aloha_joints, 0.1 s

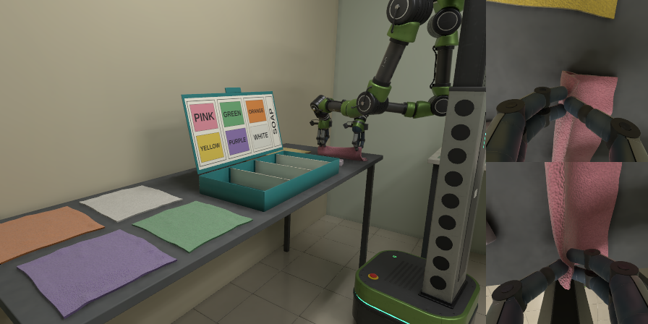R joints -28 -10 107 35 -81 113, 351 -6 68, 0 -2 -100, 9 -100 2, 0, tips 0 -6 141, 12 8 144, -12 8 144. L joints -18 15 77 37 -78 109, 544 8 68, 0 1 -100, 8 -100 -1, 0, tips 0 5 141, 12 -8 145, -12 -7 144. Torso joints 704. Base. Camera -414 1591 399, 69 -69 -23, -71 -71 0
[-0.308, 0.267, 1.351, 0.640, -1.364, 1.910, 0.00, 0.000, 0.005, 0.141, 0.012, -0.008, 0.145, -0.012, -0.007, 0.144, -0.497, -0.182, 1.871, 0.619, -1.414, 1.970, 0.00, 0.000, -0.006, 0.141, 0.012, 0.008, 0.144, -0.012, 0.008, 0.144, 0.704, 0.000, 0.000, 0.000]

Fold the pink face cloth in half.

[-0.269, 0.248, 1.334, 0.651, -1.359, 1.857, 0.00, 0.000, -0.014, 0.129, 0.012, 0.011, 0.135, -0.012, 0.010, 0.135, -0.553, -0.162, 1.809, 0.612, -1.345, 1.991, 0.00, 0.000, 0.013, 0.129, 0.012, -0.009, 0.136, -0.012, -0.009, 0.136, 0.704, 0.000, 0.000, 0.000]
